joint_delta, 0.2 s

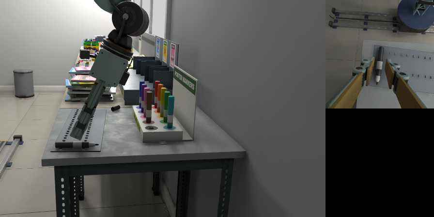R joints 28 66 67 -11 70 162, 762 -453 65, -42 2 -91, 6 100 0, 32. Torso joints 194. Base. Camera 823 -1379 388, 18 94 -27, 98 -18 4

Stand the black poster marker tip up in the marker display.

R500507499499494501501 B500500500
